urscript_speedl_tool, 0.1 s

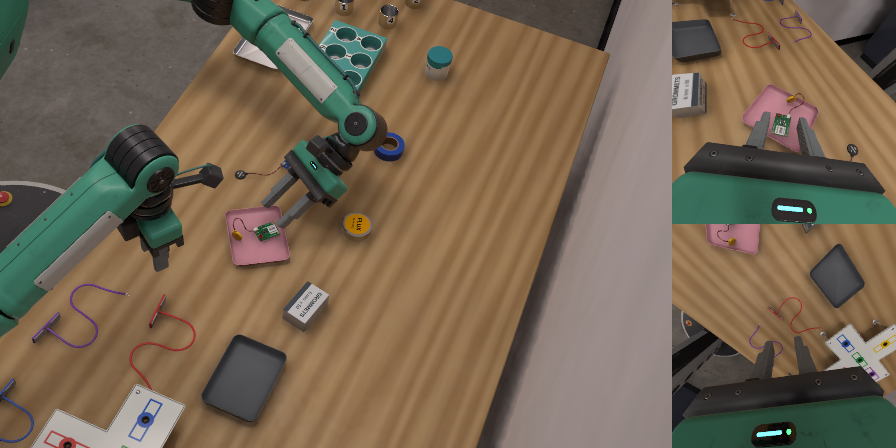R -163 1113 750, 0 100 0, 55 0 -84, 30. L 13 1271 956, -66 61 -43, -55 0 84, 40. Camera 2127, 7 80 59, 100 -9 0

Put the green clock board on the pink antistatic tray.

speedl(in_tool([0.000, 0.000, 0.000, 0.00, 0.00, 0.00]), a=5) # right
rq_move(186) # right
speedl(in_tool([0.106, -0.006, -0.180, 0.00, 0.00, 0.00]), a=5) # left
rq_move(162) # left
